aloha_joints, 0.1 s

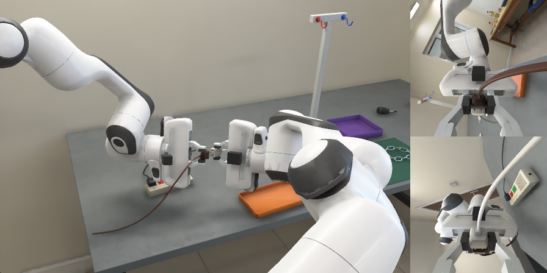R joints -17 67 52 80 47 58 -195, 702 37 154, -21 98 -8, -28 -14 -95, 25. L joints -14 35 29 118 109 67 -49, 641 57 168, 28 -96 6, -28 -14 -95, 22. Camera -153 -465 753, 74 47 -48, 54 -84 1
[-0.240, 0.602, 0.505, 2.061, 1.896, 1.169, -0.863, 0.28, -0.298, 1.178, 0.914, 1.405, 0.825, 1.007, -3.400, 0.31]

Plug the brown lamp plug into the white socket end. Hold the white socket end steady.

[-0.235, 0.615, 0.502, 2.041, 1.893, 1.164, -0.857, 0.00, -0.297, 1.178, 0.913, 1.404, 0.825, 1.007, -3.400, 0.00]
